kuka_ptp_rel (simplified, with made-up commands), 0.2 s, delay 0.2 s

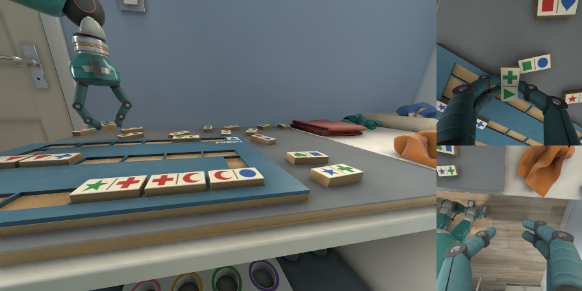R joints 126 120 -66 125 -60 107 -73, 335 -388 217, -1 0 -100, 37 -93 0, 44, tips 0 -31 146, 12 30 146, -12 30 147. L joints 128 88 -96 102 -77 82 -5, 523 328 74, 0 1 -100, 70 -71 -1, 25, tips 0 22 146, 12 -20 146, -12 -20 147. Torso joints 321. Base. Head 6 17. Camera 180 9 127, 95 10 -30, 10 -99 0

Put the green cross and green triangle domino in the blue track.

R: GRIP(44.2)
L: PTP_REL {A1 -0.73, A2 5.13, A3 0.38, A4 3.63, A5 -0.43, A6 0.19, A7 17.02}
L: GRIP(9.7)
